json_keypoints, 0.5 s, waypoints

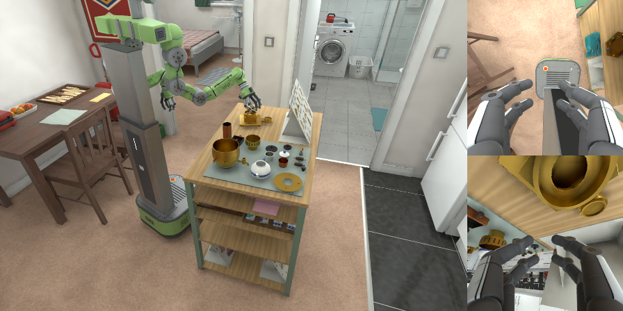R 437 -511 997, -11 -66 -74, 99 -12 -4, 28, tips 18 -26 146, 18 18 146, -18 18 146, -18 -18 146. L 237 135 894, 0 0 -100, 0 -100 0, 40, tips 18 28 146, 18 -28 146, -18 -28 146, -18 28 146. Base. Camera -933 -1412 1794, 63 51 -58, 61 -79 -2
{"right": {"points": [449.5, -432.3, 1086.0, 412.9, -508.4, 997.4, 460.2, -514.2, 995.8], "thumb": [18.4, -25.5, 145.8], "index": [18.4, 18.2, 145.6], "middle": [-18.4, 18.2, 145.6], "ring": [-18.4, -18.1, 145.5]}, "left": {"points": [237.0, 134.8, 1014.4, 236.9, 104.5, 894.4, 236.9, 164.6, 894.3], "thumb": [18.4, 28.3, 146.4], "index": [18.4, -27.8, 146.3], "middle": [-18.4, -27.8, 146.3], "ring": [-18.4, 27.8, 146.3]}, "base": [0.0, 0.0, 0.000]}

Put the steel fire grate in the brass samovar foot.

{"right": {"points": [446.8, -470.7, 1075.6, 410.0, -546.4, 986.5, 459.1, -554.0, 986.5], "thumb": [18.4, -22.6, 147.3], "index": [18.4, 23.5, 147.0], "middle": [-18.4, 23.5, 147.0], "ring": [-18.4, -23.4, 147.0]}, "left": {"points": [237.1, 134.7, 1014.3, 237.0, 104.5, 894.4, 237.0, 164.4, 894.3], "thumb": [18.4, 28.0, 146.3], "index": [18.4, -27.5, 146.3], "middle": [-18.4, -27.5, 146.3], "ring": [-18.4, 27.5, 146.3]}, "base": [0.0, 0.1, 0.000]}
